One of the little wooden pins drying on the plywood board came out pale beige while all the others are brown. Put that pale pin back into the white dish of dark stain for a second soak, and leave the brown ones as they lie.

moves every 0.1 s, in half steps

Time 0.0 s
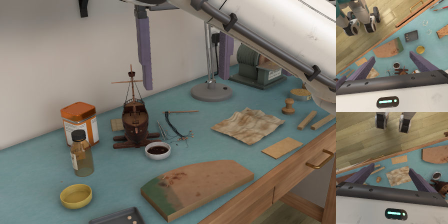C526 R578569438500600500403500474128e652514433 L502556390500600500404500474128e488499316

L500500500500500500460
L497506503500504500460
L492518508500510500460
L486532512500518500460
L481546517500528500460
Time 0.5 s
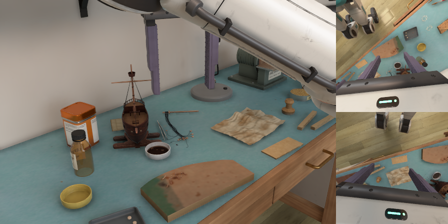C526 R578569438500600500403500474128e652514433 L500559391500600500402500481086e487500318

L479552517500534500460
L480552519500536500460
L481550517500536500464
L483548516501536502500
L485548515503536501500
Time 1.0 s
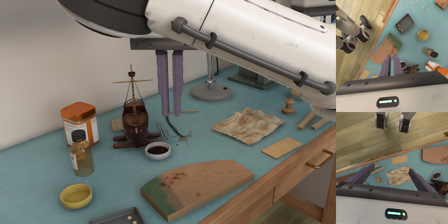C526 R578569438500600500403500474128e652514433 L494575396500600500402500518010e484506322

L485548515502536499500
L485548515500534500500
L486548512500534500500
L488550512501536502500
L488552512501536502500
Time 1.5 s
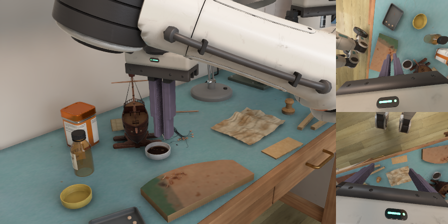C526 R578569438500600500403500474128e652514433 L491589400500600500413500550010e481511326

L489556511500536500500
L490558508502534499500
L493550505502528499500
L497536503500520500500
L499522503501512502500
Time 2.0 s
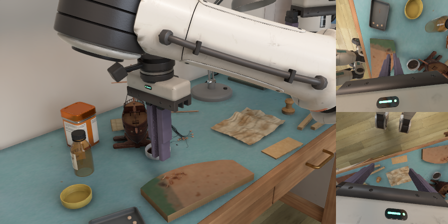C526 R578569438500600500403500474128e652514433 L489601401500600499429501571010e480514330

hold
hold
hold
L500502500
L499510498
L496522495
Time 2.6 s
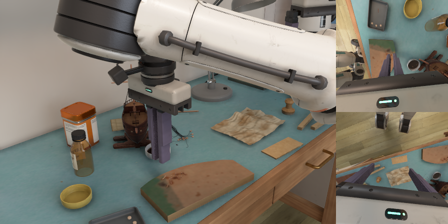C526 R578569438500600500403500474128e652514433 L489603401500600500430500571010e480515330

L496540495
L496550495
L497544497
L497532499
L498520501
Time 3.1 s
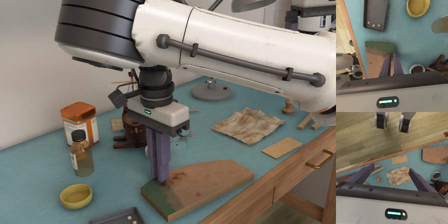C526 R578569438500600500403500474128e652514433 L488613400500600500430500571010e479517332

L501512502
L501506502
hold
hold
L500500500500500500497
hold
